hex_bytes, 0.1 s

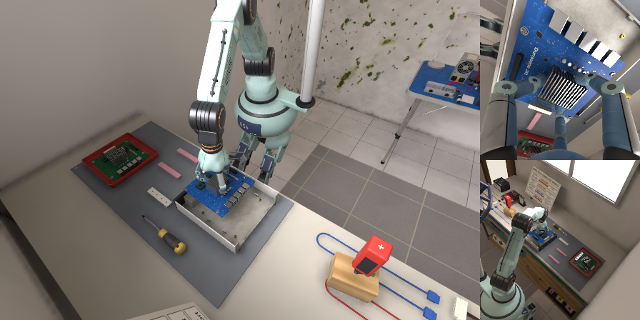R -88 595 479, 0 100 0, -62 0 -79, 49, tips 0 -32 146, 30 17 146, -27 16 146. Base. Camera 703, -2 72 69, 100 3 0

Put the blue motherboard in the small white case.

8FD815810800800800C1C800800800800800800800800800800800800
